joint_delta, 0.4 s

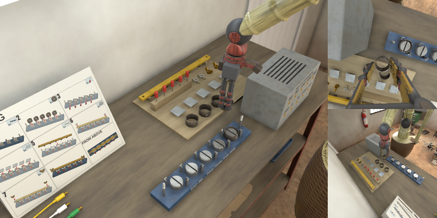R joints -22 4 31 100 -1 44 -6, 502 185 956, 1 -1 -100, -48 88 -1, 48. Torso joints 190. Base. Camera -99 910 1740, 60 -44 -67, -59 -81 0

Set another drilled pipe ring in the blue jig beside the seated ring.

R385478506525506495625495 B500500500
